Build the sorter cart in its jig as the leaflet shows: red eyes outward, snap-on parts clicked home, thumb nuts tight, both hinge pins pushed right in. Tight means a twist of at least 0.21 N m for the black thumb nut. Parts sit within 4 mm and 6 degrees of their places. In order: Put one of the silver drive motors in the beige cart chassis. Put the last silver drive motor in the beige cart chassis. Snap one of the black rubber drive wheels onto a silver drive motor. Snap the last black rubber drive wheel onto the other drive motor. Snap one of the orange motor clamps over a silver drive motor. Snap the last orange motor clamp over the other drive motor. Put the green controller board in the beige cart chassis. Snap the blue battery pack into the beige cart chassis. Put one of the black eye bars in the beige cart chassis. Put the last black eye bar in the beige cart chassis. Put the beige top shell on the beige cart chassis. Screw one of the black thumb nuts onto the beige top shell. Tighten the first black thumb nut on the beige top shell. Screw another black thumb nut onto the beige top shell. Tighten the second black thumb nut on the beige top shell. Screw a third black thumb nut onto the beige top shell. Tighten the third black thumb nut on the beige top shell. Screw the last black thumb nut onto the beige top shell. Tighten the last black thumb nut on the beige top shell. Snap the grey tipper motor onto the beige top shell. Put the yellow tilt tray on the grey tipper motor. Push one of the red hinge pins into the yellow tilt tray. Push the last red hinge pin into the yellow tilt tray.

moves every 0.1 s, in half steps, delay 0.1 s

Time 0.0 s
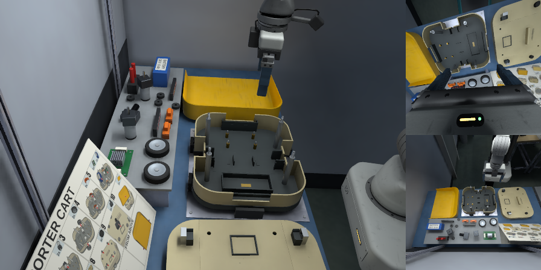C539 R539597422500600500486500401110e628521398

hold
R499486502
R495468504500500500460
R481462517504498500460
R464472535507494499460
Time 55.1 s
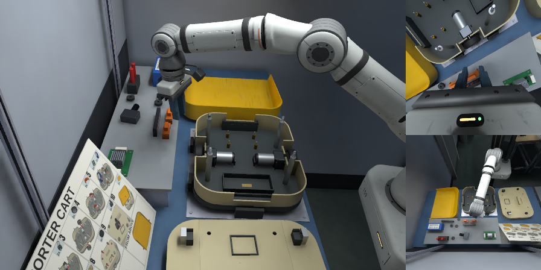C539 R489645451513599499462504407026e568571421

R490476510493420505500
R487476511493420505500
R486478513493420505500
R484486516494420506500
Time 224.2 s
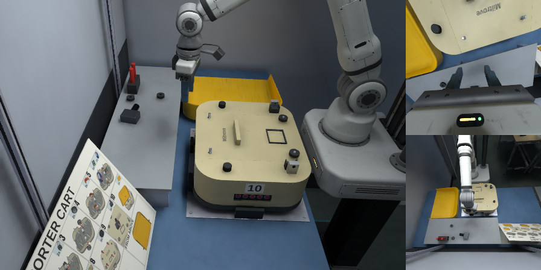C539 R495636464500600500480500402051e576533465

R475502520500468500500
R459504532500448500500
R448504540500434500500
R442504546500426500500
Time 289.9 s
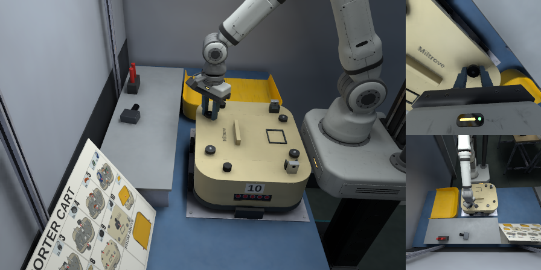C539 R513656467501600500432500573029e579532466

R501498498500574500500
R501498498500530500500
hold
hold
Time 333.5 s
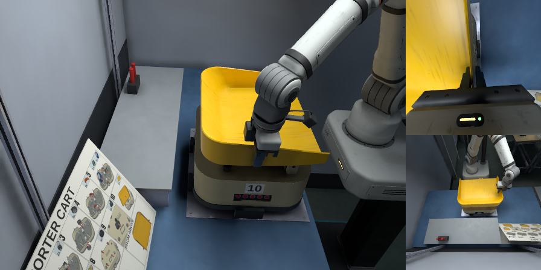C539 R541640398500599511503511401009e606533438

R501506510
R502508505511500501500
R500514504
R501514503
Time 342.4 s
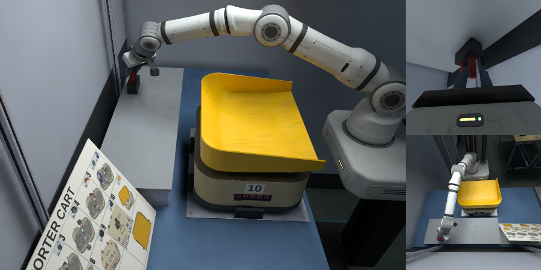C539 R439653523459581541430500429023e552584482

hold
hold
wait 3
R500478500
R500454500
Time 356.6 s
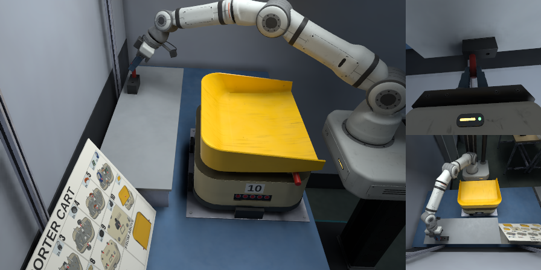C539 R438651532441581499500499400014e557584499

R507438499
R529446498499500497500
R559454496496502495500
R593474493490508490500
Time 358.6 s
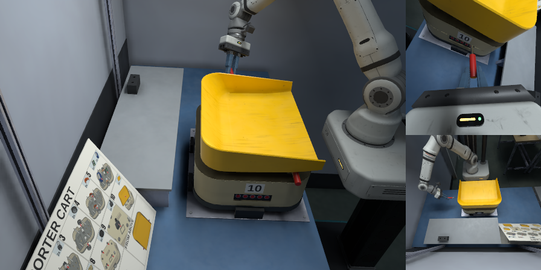C539 R534648521489574433412461472014e595546510

R619518472469522478500
R610518463477516483500
R594514454485510489500
R561510452492504493500
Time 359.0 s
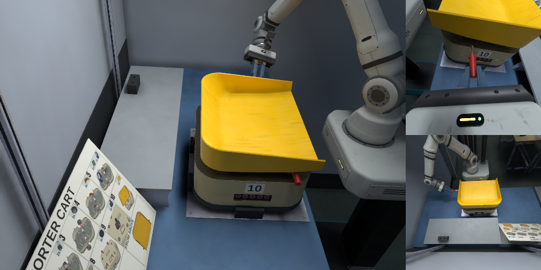C539 R558651515486559421404472496014e603544515

R529504457
R508502473
hold
hold
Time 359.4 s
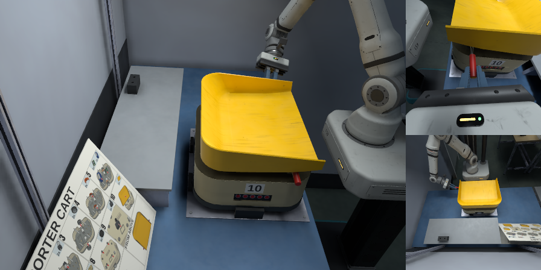C539 R566652506486557419403475498014e606541513

hold
R499500497497502501500
R499498490
R499498486
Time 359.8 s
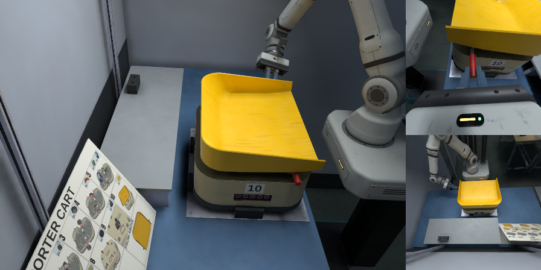C539 R566652506486556419403474499014e606542513

R500498484
R501500482500502500500
R500500484
R500500488
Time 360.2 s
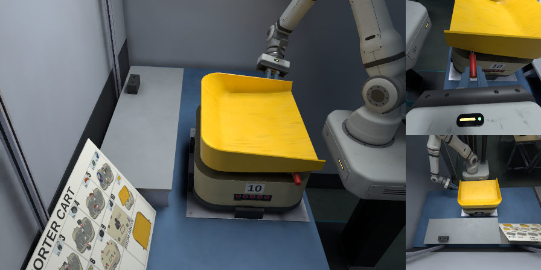C539 R566652503485556418403474500014e606541512

hold
hold
hold
R500498491
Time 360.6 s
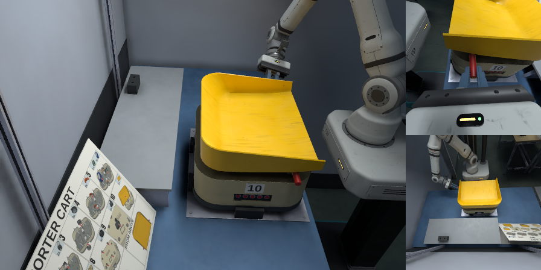C539 R566652501485556418403474500014e606540511

R500498479
R499498472
R501498473
R500498475
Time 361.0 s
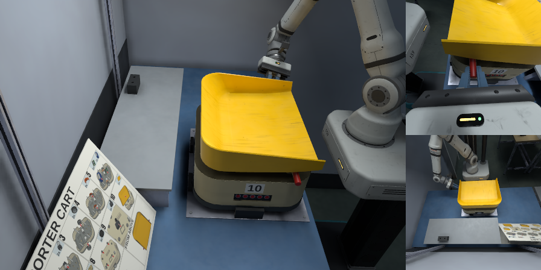C539 R566652497485556419403474500014e606539509

R499498477497500501500
R500498484
R500498496
hold
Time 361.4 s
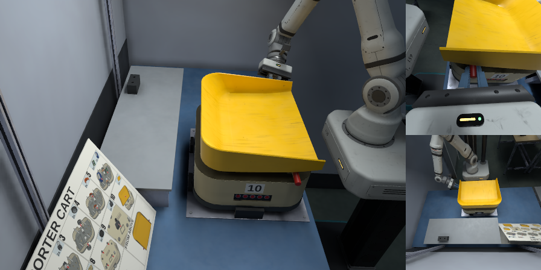C539 R566652494485556419403474500014e606538507

hold
R500500496498500499516
hold
hold
hold
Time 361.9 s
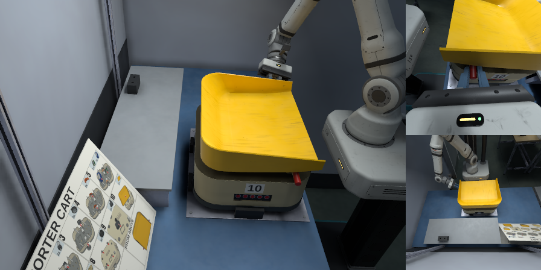C539 R566652493485556418403474500022e606538507

hold
R501498503
hold
hold
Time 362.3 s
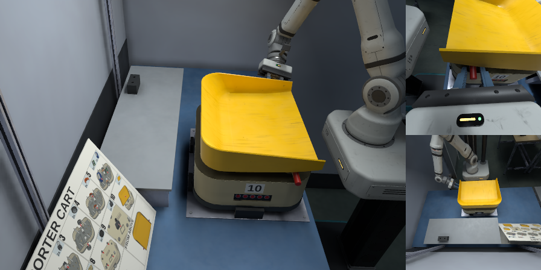C539 R566652493485556418403474500030e606538507

hold
R502488517
R506474535
R510456551
R512440557500500500540
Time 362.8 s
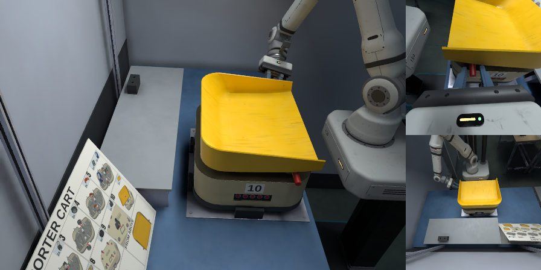C539 R567649497485556418403474500030e608538507

R509422549500500500540
R507408536500500500540
R504402521500500500538
R503406511
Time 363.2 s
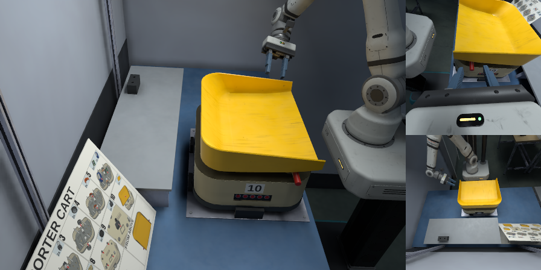C539 R569634507485556418403474500051e615533504

R503422504
R500442500
R498468499
hold
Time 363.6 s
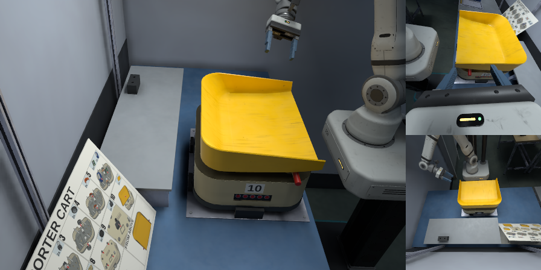C539 R569618508485556419403474500080e621528496

R500500500
hold
hold
hold
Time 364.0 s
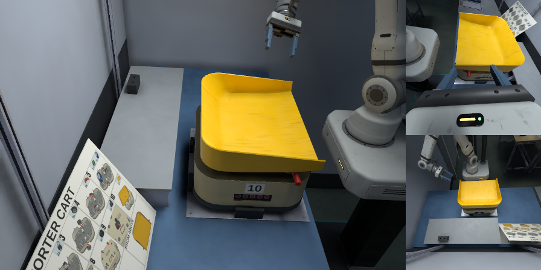C539 R569616508485556418403474500080e622528496

hold
hold
hold
hold
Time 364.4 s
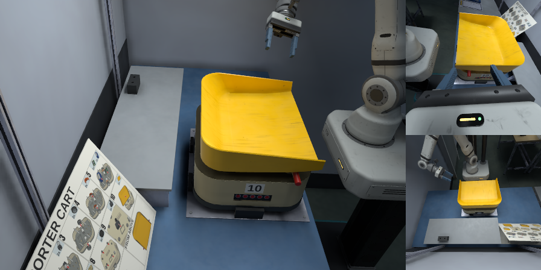C539 R569616508485556418403474500080e622528496

hold
hold
hold
hold
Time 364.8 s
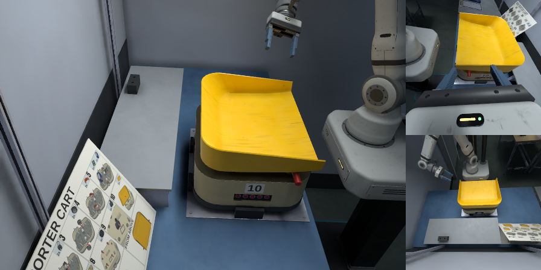C539 R569616508485556418403474500080e622528496

done
